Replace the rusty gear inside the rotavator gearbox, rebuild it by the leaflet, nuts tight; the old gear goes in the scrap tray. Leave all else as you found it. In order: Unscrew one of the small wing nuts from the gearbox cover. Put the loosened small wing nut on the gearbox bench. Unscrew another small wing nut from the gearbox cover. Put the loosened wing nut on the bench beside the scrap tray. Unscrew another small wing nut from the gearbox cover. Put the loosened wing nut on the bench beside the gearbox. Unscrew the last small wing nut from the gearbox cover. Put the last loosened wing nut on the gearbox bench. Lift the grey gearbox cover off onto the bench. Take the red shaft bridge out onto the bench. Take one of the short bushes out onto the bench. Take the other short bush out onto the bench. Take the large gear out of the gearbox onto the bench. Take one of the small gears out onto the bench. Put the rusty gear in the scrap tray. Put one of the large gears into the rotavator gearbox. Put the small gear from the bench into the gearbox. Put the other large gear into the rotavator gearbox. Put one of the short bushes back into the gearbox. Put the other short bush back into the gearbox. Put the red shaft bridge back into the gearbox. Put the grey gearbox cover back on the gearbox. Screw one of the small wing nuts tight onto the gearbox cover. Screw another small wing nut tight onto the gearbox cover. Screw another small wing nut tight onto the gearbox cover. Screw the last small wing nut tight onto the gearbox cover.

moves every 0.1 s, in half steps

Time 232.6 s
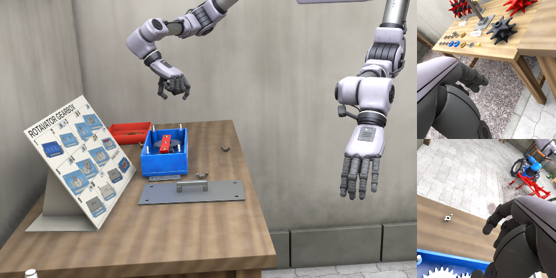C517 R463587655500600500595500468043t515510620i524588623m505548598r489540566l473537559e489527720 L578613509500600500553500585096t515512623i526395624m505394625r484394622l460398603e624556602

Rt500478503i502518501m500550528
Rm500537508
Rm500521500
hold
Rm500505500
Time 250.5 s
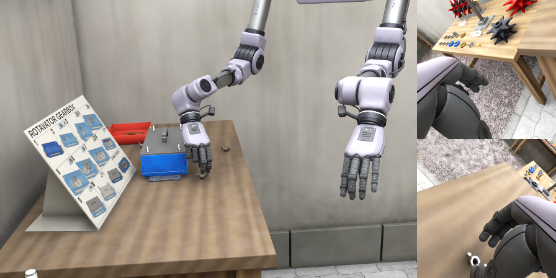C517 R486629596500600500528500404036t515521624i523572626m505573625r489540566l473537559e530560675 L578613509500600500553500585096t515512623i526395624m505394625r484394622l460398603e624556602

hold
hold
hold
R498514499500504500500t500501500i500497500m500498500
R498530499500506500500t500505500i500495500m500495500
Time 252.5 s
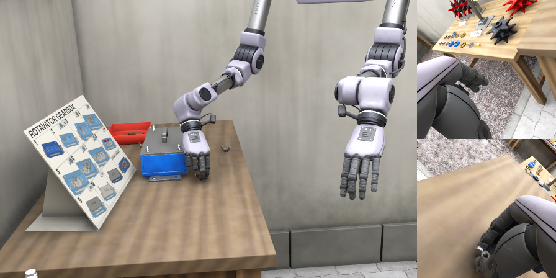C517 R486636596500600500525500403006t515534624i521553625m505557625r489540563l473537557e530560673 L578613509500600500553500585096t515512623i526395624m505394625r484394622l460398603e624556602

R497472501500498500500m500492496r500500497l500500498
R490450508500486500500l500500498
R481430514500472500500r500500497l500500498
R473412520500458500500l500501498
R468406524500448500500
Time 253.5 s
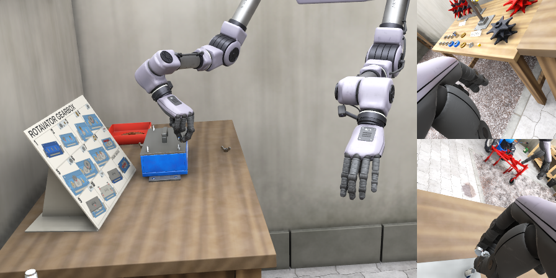C517 R472608608500600500584500446006t515534624i521552625m505557625r488541557l473539552e508550671 L578613509500600500553500585096t515512623i526395624m505394625r484394622l460398603e624556602

R474500519501482498500
R488500511r500501499l500501499
hold
R499500502
hold
R498502499
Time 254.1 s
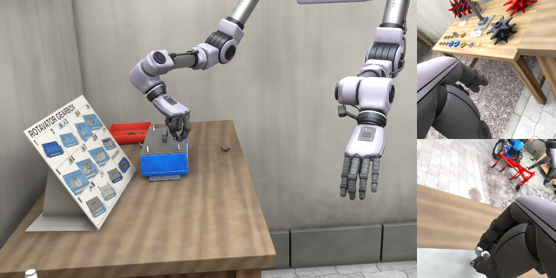C517 R468608610500600500588500453006t515534624i521552625m505557625r488543556l472540551e505548670 L578613509500600500553500585096t515512623i526395624m505394625r484394622l460398603e624556602

R500506500
R501512498
R501514498
R500512500
R500512500
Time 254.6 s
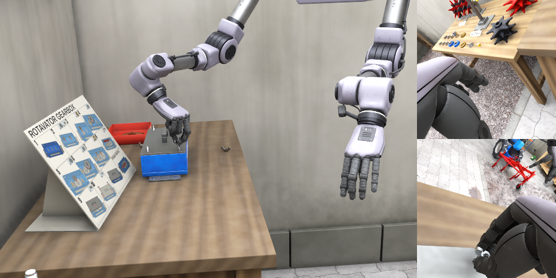C517 R468611610500600500588500453006t515534624i521552625m505557625r488543556l472540551e505547668 L578613509500600500553500585096t515512623i526395624m505394625r484394622l460398603e624556602

R500516500
R500516500
R500514500
R498508499499500502500
hold
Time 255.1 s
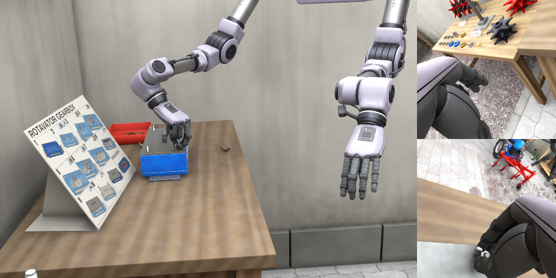C517 R469615610500600500588500453006t515534624i521553625m505557625r488543556l472540551e505547667 L578613509500600500553500585096t515512623i526395624m505394625r484394622l460398603e624556602

R498500499
hold
R498500499500508500500t502518494i499492498m500490496
R498500499500546500500t504528488i499487495m500485493r500500501l500500501
R499502497500588500500t504533485i499484493m500483491
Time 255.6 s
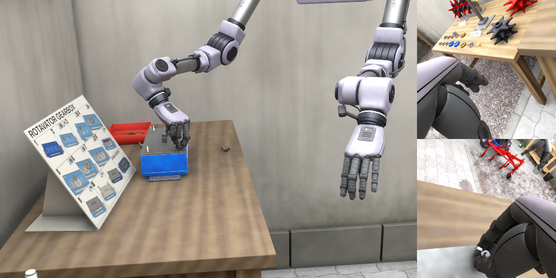C517 R469615610500600500576500435004t515535624i521552626m505557625r488543556l472540551e506549671 L578613509500600500553500585096t515512623i526395624m505394625r484394622l460398603e624556602

R499502497499610502500t504533484i499483492m500481490
R499500497499606502500t503525490i499487495m500486493
R499500497497570501500t501509497i500496498m500495498
Rt501500500i500501500m500501500
R498500499500506500500t501499500
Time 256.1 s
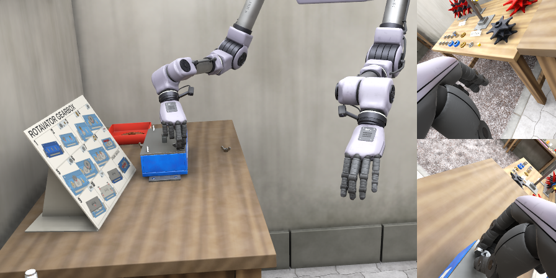C517 R469615609500600500525500403007t515533624i521553625m505558626r488543557l472540552e516556690 L578613509500600500553500585096t515512623i526395624m505394625r484394622l460398603e624556602

Ri500501500m500501500
Rt500500499i500501500
Rt500498500i500504500m500503500
Rt500493500i501510500m500507500r500499502l500499502
Rt500489500i502518499m500510499r500499505l501498505
Rt500488500i502517499m500511499r500499505l501498506
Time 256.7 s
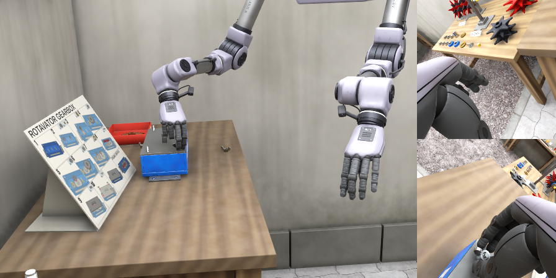C517 R469615609500600500524500403018t515528624i522560625m505563626r488542558l472540553e516556689 L577613509500600500553500585096t515512623i526395624m505394625r484394622l460398603e624556602

Rt500491500i501511500m500509500r500499505
Rt500496500r500499504l500499503
Rt500499500r500499504
Rt500501500
R503500499l500500501
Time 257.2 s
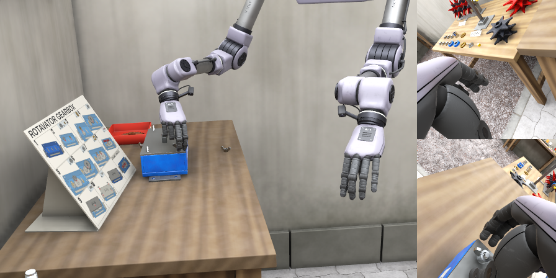C517 R469615609500600500524500403040t515519624i523574625m505574625r489540566l473537559e516556689 L578613509500600500553500585096t515512623i526395624m505394625r484394622l460398603e624556602

R519500493500496500500
R537498483500490500500
R536498466500488500500
R522498452500488500500
R495498449500488500500
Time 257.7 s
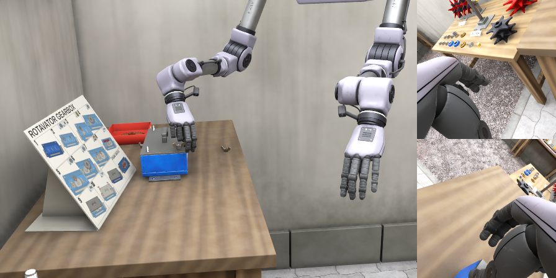C517 R475614603500600500532500405042t515517624i523574625m505574625r489540566l473537560e520558683 L578613509500600500553500585096t515512623i526395624m505394625r484394622l460398603e624556602

R473500457500488500500t500504500
R455498478500488500500
R448498502500488500500t498505500
R456498531499488502500t496502500
R475500550500488500500
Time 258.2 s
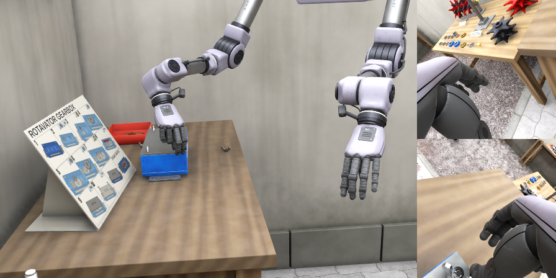C517 R466614600500600500542500409035t516524624i523574625m505574625r489540566l473537560e511552674 L577613508500600500553500585096t515512623i526395624m505394625r484394622l460398603e624556602

R505502555500488500500t498497500
R530504550500488500500t499495501
R550504530500488500500t500495501
R556502503501488498500t502495501
R546500473501488498500t503498500
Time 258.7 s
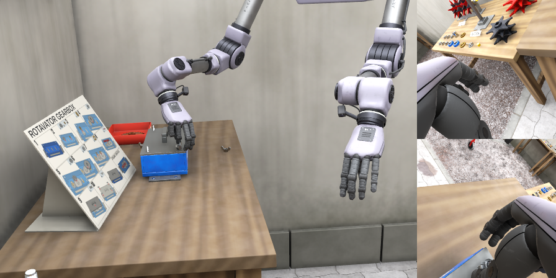C517 R472615609499600500551500414040t512519625i523574625m505574625r489540566l473537560e514555684 L577613509500600500553500585096t515512623i526395624m505394625r484394622l460398603e624556602

R529500455500488500500t504501500
R499500450500488500500t503503499
R477500454498488499500t502505499
R456496472498488499500t500506499
R448496495500488500500t497506499
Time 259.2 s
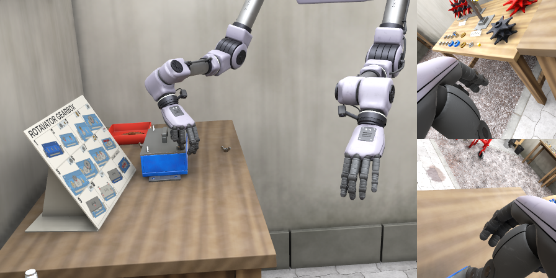C517 R473615599501600500561499421040t519519624i523574625m505574625r489540566l473537560e513552670 L578613509500600500553500585096t515512623i526395624m505394625r484394622l460398603e624556602

R451498523501488503500
R468500546499488502500t496499500
R496502557500488500500t497497501
R521502552500488500500t498495501
R544502531500488500500t500495501
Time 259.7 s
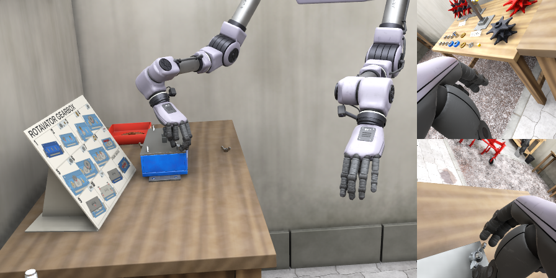C517 R469614608500600499569500428036t512523624i523574625m505574625r489540566l473537560e508551676 L577613509500600500553500585096t515512623i526395624m505394625r484394622l460398603e624556602

R553502510501488498500t502496501
R548502481501490498500
R533502460500490500500t503501500
R508500448500488500500t503503500
R484500451500488500500t502505499
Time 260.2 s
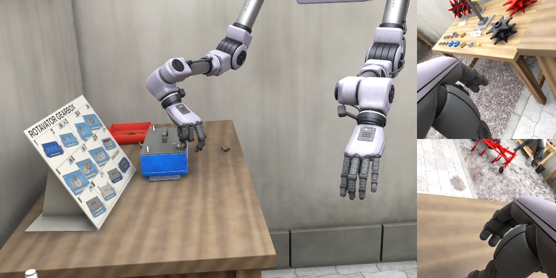C517 R478615604500600500577500436044t516515625i523574625m505574625r489540566l473537560e514553672 L578613509500600500553500585096t515512623i526395624m505394625r484394622l460398603e624556602

R461498468500488500500t500506499
R448498488500488500500t497505499
R449496517499488502500t496502500
R461498542499486502500t496498500
R490502556500488500500t498496501
